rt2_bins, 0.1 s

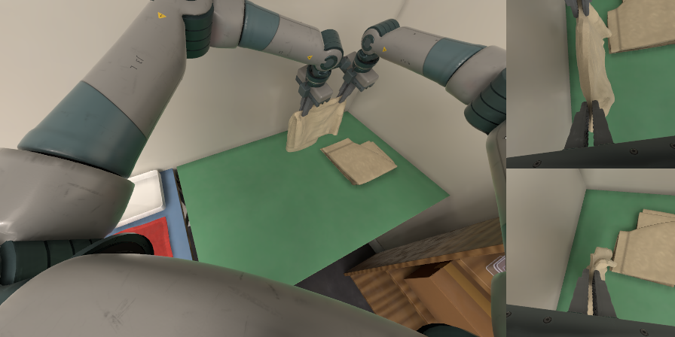R 870 -179 310, 34 2 -94, -69 -67 -27, 8. L 744 -33 307, 33 3 -94, -70 -66 -26, 8. Base. Head 14 54. Camera 129 17 740, 56 14 -82, 25 -97 0

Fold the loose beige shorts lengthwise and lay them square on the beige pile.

0 133 127 128 128 127 128 245 133 127 129 128 128 128 238 128 128 128 128 128
